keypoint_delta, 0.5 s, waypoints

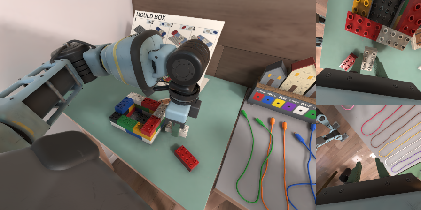R 468 221 -135, 1 100 -1, 87 0 49, 41. L 58 326 246, -1 100 0, 39 0 92, 31. Base. Head 38 43. Camera 375, 0 69 73, 100 0 0

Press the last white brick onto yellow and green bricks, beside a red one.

R500501500 L440450470488500472512500528 B500500500 E499500
